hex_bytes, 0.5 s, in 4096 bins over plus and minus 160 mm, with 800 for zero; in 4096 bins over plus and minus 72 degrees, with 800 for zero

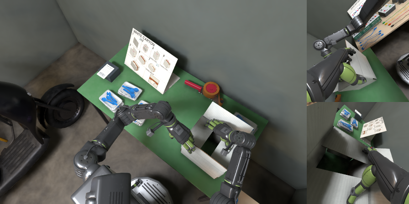R 267 1097 342, 1 100 1, -60 0 80, 96, tips 13 -37 105, 21 132 105, 4 134 106, -13 131 104, -30 123 86. L 56 980 285, 2 100 -2, -76 3 65, 96, tips 15 -5 125, 21 -118 117, 4 -118 118, -12 -99 122, -28 -98 105. Base. Camera 1311, -6 89 46, 100 7 0

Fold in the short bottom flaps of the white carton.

7FE7F380180080080000080D7F980F8007F280F8047DE81680080080080080080090959D93B7B07FB8063A78008138007FF8E18498018E08477FF92781F8098EC875800800800
